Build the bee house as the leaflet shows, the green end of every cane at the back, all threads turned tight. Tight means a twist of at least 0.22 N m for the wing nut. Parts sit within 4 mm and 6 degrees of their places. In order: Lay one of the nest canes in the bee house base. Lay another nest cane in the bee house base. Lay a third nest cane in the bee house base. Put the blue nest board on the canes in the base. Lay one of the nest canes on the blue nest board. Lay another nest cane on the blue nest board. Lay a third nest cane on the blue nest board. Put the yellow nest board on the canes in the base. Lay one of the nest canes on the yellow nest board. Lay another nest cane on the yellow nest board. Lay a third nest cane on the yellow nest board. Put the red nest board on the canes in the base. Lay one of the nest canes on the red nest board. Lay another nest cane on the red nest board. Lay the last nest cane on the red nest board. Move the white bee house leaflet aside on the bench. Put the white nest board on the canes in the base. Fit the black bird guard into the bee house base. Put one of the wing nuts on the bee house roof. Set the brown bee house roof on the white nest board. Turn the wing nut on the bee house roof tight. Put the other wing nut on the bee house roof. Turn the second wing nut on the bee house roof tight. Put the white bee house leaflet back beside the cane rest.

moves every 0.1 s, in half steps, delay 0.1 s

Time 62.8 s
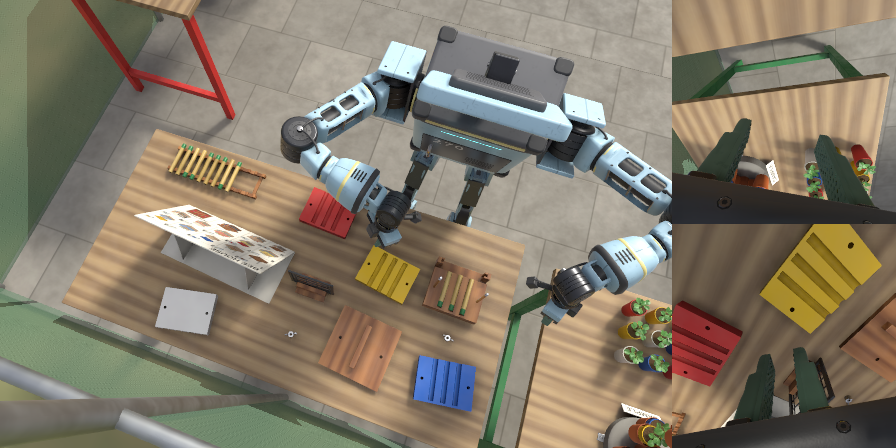C570 R521836360483598493539500408020e469775411 L642837304515598486568500573062e701769348

B513489442
B514488435
B515488432
B514488434
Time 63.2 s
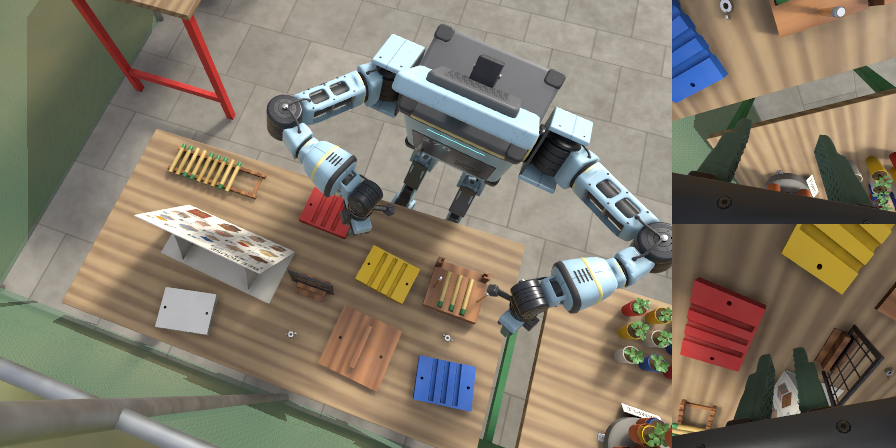C570 R501836371483598496523500403020e459775430 L611837296512598484580500560062e676769329

B513489440
B511491450
B508493463
B504496478
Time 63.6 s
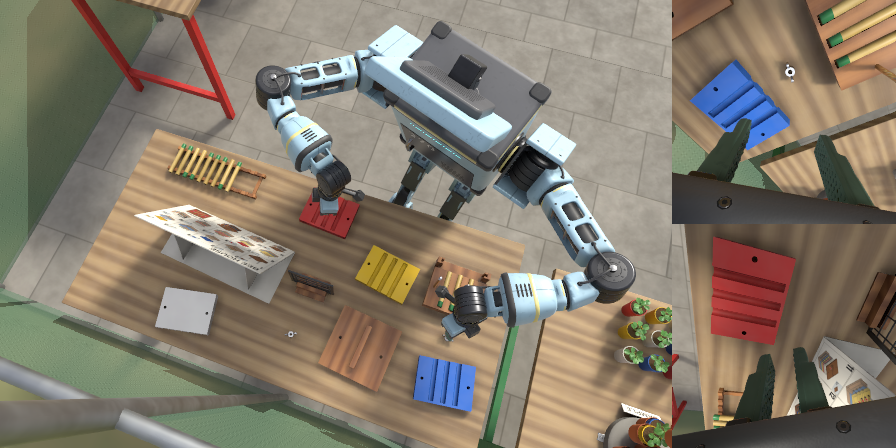C570 R482836387482598499504500400020e452775453 L576837293509598482590500544062e646769313

hold
hold
hold
hold
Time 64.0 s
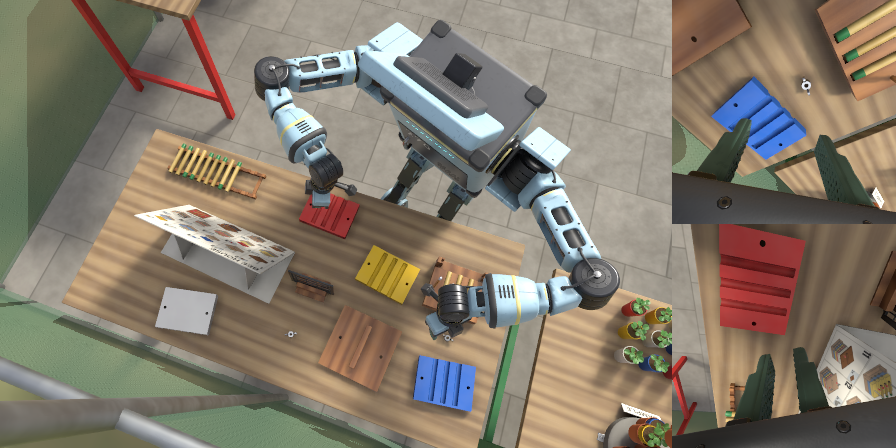C570 R479836391482598500501500400020e451775458 L569837293508598481591500541062e640769311

hold
hold
hold
R491498511501504498500 L500502493500504500500
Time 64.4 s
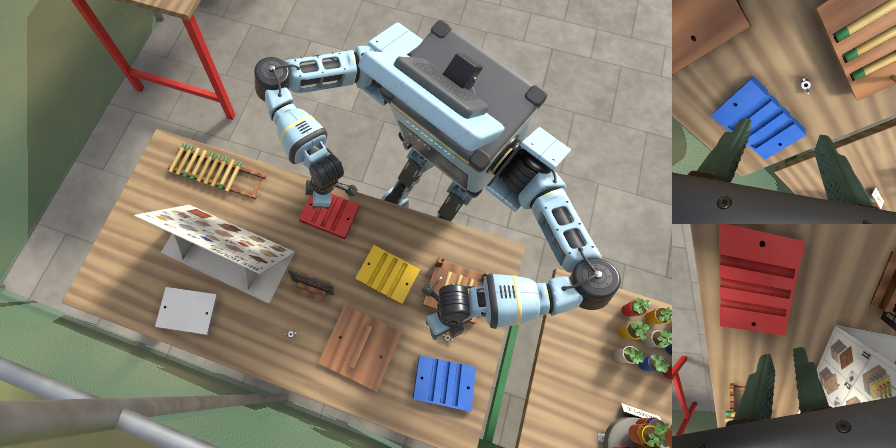C570 R479836391482598500501500400020e451775458 L569837293508598481591500541062e640769311

R479498525500510496500 L498504483500508500500
R463496544499520495500 L496510470502514501500
R450496559500528493500 L497518457502520501500
R441496567500534493500 L499530449503524502500
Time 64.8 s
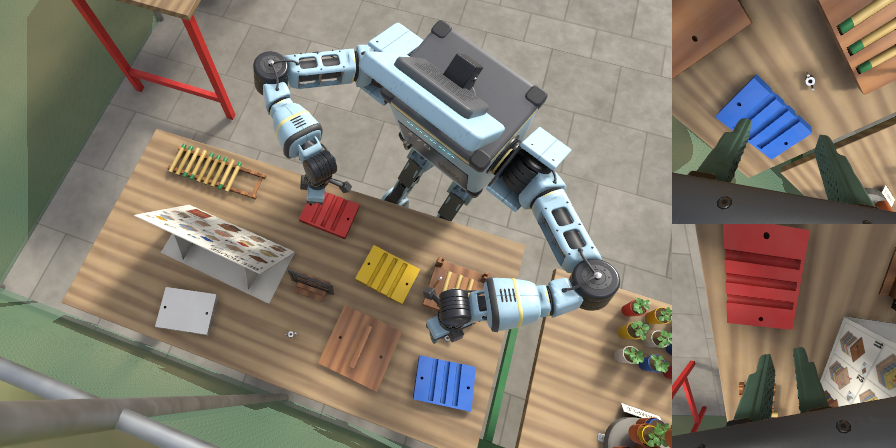C570 R473835398485599501489500401020e448776470 L568839288506598482594500533062e640771310

R435496573500538493500 L504542445506528501500
R433496577498538492500e503506599 L508552442508530502500
R432496579498538492500 L511558441511532502500
R433494577497538494500 L513564441512532500500
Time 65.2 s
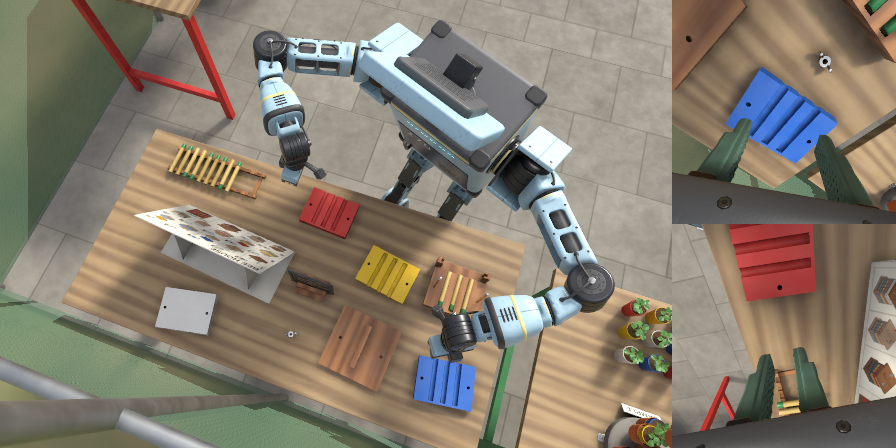C570 R460835412491600503465500406020e448778486 L569847277502599486599500515062e639775309

R434496575497538494500 L515568442513532501500
R437496570497536494500 L515564446512530500500
R445496560497532494500 L514558451509528501500
R459498543498522496500 L509542464507520500500
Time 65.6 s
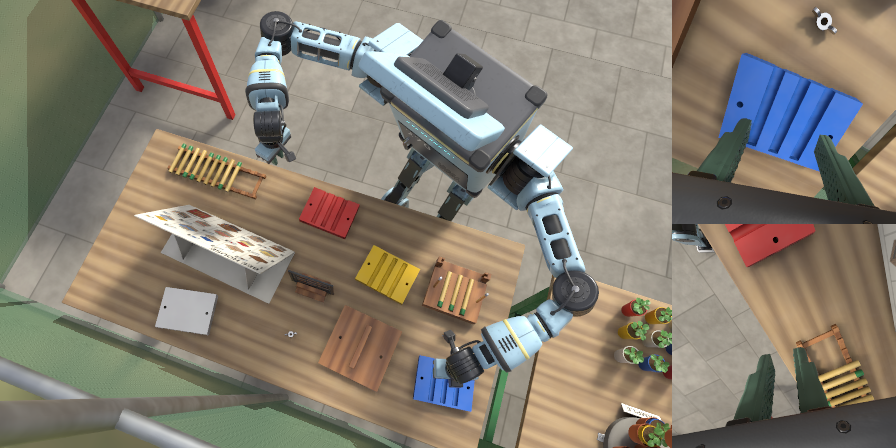C570 R444833430498600501437500422020e453782507 L573863263500600497599500489062e632784307

R474500529498514499500 L507526476504512500500
R488500514 L503512490
R495500504500502500500 L501504498500502500500
R500498500 L500500500
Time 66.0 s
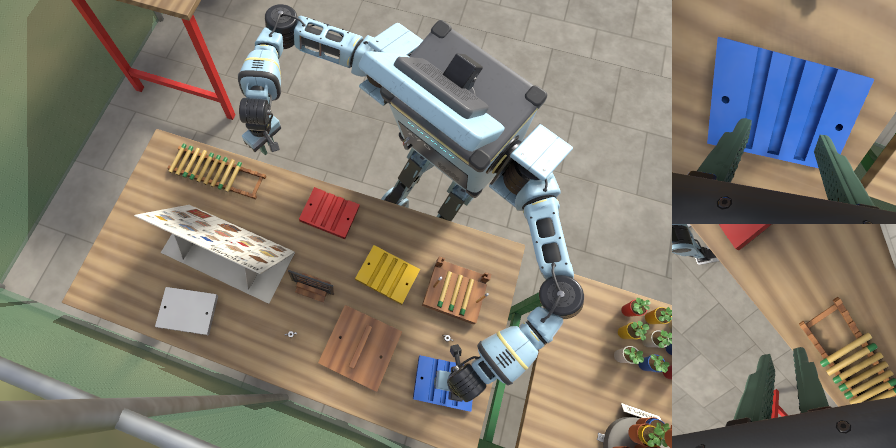C570 R439833435500600500431500428020e454783511 L574869259500600500598501481062e630787306

hold
hold
hold
R501500498
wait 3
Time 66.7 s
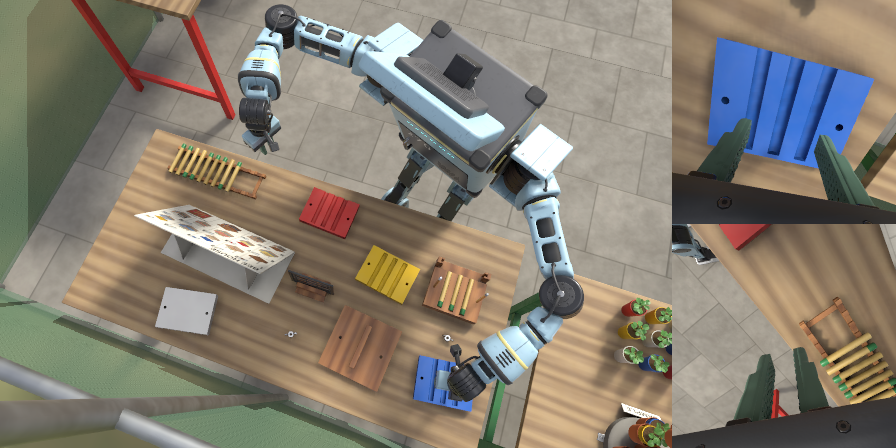C570 R439833435500600500431500428020e454783511 L574869259500600500598500481062e629787306

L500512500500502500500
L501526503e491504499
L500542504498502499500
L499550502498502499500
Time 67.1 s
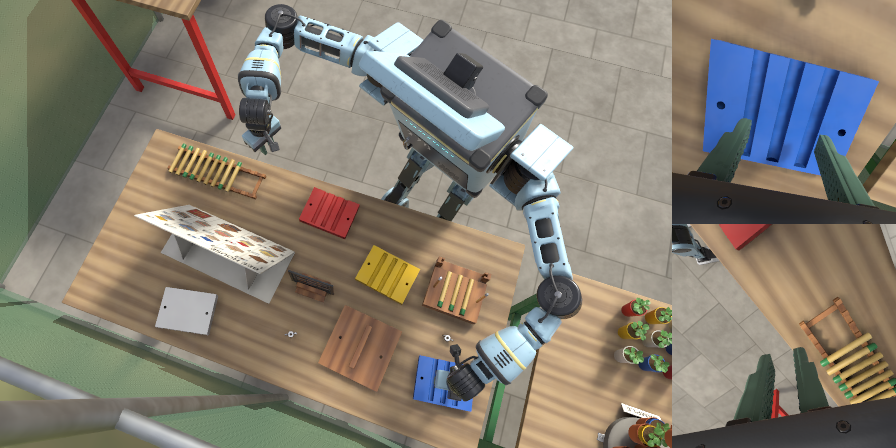C570 R439833435500600500431500428020e454783511 L574872260500600500598500480062e629787306

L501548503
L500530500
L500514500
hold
